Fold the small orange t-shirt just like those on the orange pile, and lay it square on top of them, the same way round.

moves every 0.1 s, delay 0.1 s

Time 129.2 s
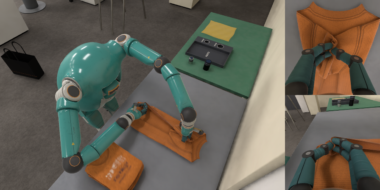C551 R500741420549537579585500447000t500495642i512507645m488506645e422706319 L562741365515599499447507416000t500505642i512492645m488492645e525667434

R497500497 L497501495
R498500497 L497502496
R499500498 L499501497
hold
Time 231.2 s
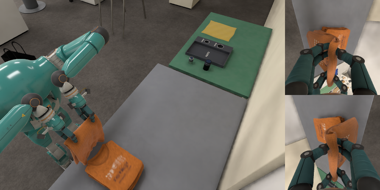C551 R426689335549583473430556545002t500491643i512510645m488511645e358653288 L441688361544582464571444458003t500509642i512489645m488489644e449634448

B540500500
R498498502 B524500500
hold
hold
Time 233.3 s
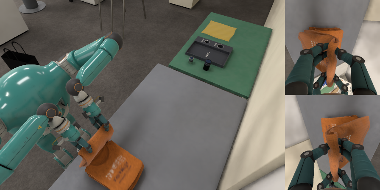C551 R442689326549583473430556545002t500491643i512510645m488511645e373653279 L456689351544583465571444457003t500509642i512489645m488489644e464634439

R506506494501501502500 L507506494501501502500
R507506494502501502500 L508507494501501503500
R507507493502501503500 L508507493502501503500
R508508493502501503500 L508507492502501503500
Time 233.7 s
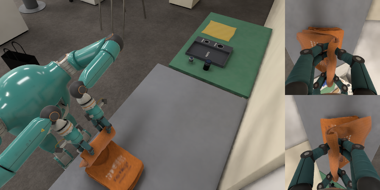C551 R444691323546585474429553547002t500491643i512510645m488511645e374655279 L459691349540585466573448455003t500509642i512489645m488489644e465636437

R509509493503501503500m500483492 L509509491502501503500
R509509492503501504500 L510509491502501504500
R510509491503501504500 L511510491503501504500
R511510491502501504500 L511510491503502504500
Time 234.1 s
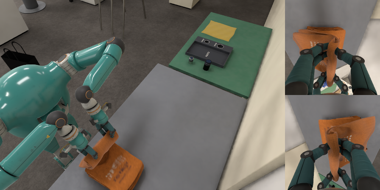C551 R447695320541588477427547550002t500491643i512510645m488511645e375657279 L463695346536588468574453453003t500509642i512489645m488489645e466639435

R511511491503501504500 L511511490503502504500
R511511491503501504500 L512512490503501504500
R510511491503501505500 L512512490503501505500
R511512491504501505500 L512512490503501505500
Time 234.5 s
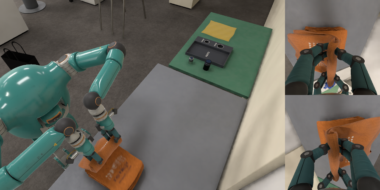C551 R452700316535592480425540553002t500491643i512510645m488511645e377660279 L467699342529591472576460449003t500509642i512489645m488489645e468643431

R511512491504501505500 L512512490503502505500
R511512491503501505500 L512513491504502505500
R511512491503501504500 L512513490503501505500
R511512491503501504500 L511513490503501505500
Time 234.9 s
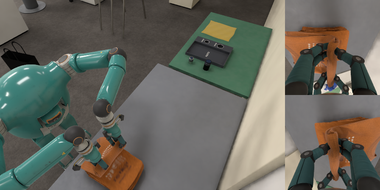C551 R456705313527595485423531556002t500491643i512510645m488511645e380664281 L473705337521595476578469445002t500508642i512489645m488489645e469648426

R510512491504501505500 L511512490503501505500
R510511491504501505500 L511511491504501505500
R510511492504502504500 L510510491504502505500
R509510492503502504500 L510510491504502504500
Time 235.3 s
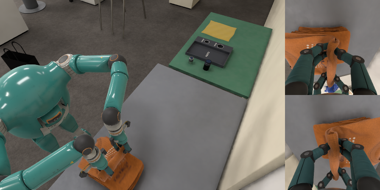C551 R461711309520598490422522558002t500491643i512510645m488511645e383667282 L477710333514597481579478443002t500508642i512489645m488489645e468653419

R509509492503501505500 L510510492503501504500
R509508493503501504500 L509509493503501504500
R508508494503501504500 L508508493503501504500
R506508494503501503500 L507507493503501503500
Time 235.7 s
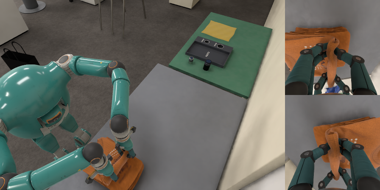C551 R464715306513599494422514561002t500491643i512510645m488511645e387669285 L481714330507599486579486440002t500508642i512489645m488489645e467657412

R505507494502501503500 L506507494502501503500
R505506495502500502500 L505506495502501503500
R504503498501500501500 L504504497
hold
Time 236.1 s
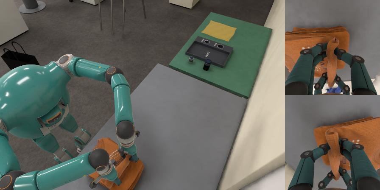C551 R467718304508600498422508562002t500491642i512510645m488511645e390671288 L484717328501599490578493438002t500508642i512489645m488489645e465661406

hold
hold
R501501499 L501501500
R502502499500501500500 L503502499
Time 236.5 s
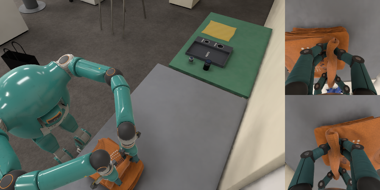C551 R467718303508600498422507562002t500491642i512510645m488511645e390671288 L484718327501600490578493438002t500508642i512489645m488489645e465661405

R503504499 L504503498500501500500
R504504499 L505504497
R505504498500501500500 L505504497500501500500
R505504497 L506504497500501500500
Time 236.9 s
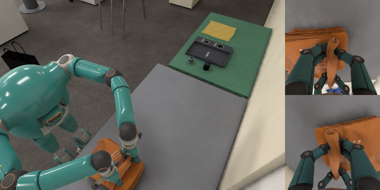C551 R468719303508600498422507563002t500491642i512510645m488511645e391672289 L486719327501600490578493438002t500508642i512489645m488489645e464662404

R505504497500501500500 L506504496500501500500
R505504497500502500500 L507504496500501499500
R505503497e504497504 L507503496500502499500
R505503497 L507503496
